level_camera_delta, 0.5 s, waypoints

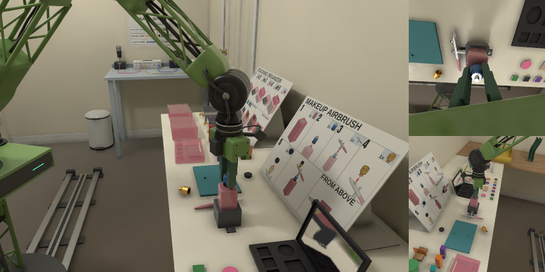R 58 403 678, 0 100 0, 47 0 -89, 23. Base. Camera 515, 0 37 93, 100 0 0

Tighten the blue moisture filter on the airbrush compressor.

R500500500500559500477 B500500500
